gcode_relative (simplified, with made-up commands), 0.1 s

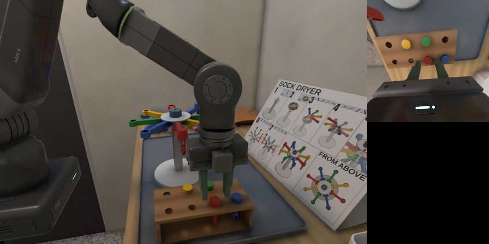R 568 -219 109, 0 0 -100, 100 0 0, 38. Base. Camera 461 -539 396, 13 92 -36, 99 -16 -4

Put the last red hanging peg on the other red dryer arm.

G91 G1 X0.0 Y0.3 Z-4.9
